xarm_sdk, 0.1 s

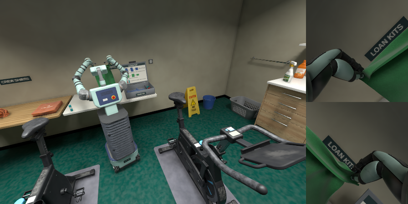R 595 -234 495, 52 -9 -85, 84 -14 53, 0, tips 10 32 104, 18 45 105, 2 45 107. L 652 -3 495, 51 -13 -85, -83 20 -52, 0, tips 11 -31 105, 19 -41 105, 4 -43 106. Base. Camera -1475 214 822, 78 -43 -46, -52 -85 -8
right.set_servo_cartesian([594.7, -233.9, 495.0, 148.2, 0.0, 80.2])
right.set_gripper_position(2)
right.move_thumb(10.1, 32.1, 104.3)
right.move_index(18.1, 44.5, 105.2)
right.move_middle(2.2, 45.3, 107.1)
left.set_servo_cartesian([652.5, -2.6, 495.3, -148.4, -0.6, -103.7])
left.set_gripper_position(0)
left.move_thumb(11.1, -31.0, 105.0)
left.move_index(18.6, -41.5, 105.3)
left.move_middle(3.8, -43.2, 105.8)
base.move(0.0, 0.0, 0.0)

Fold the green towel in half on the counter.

right.set_servo_cartesian([618.2, -239.8, 490.4, 145.2, 0.0, 79.9])
right.set_gripper_position(0)
right.move_thumb(17.5, 66.4, 85.1)
right.move_index(15.7, 24.2, 94.1)
right.move_middle(4.8, 29.0, 97.6)
left.set_servo_cartesian([677.0, -7.7, 491.0, -145.2, -0.8, -103.7])
left.move_thumb(17.8, -67.5, 84.6)
left.move_index(14.7, -18.1, 92.2)
left.move_middle(4.3, -29.9, 97.6)
base.move(0.0, -0.1, 0.0)
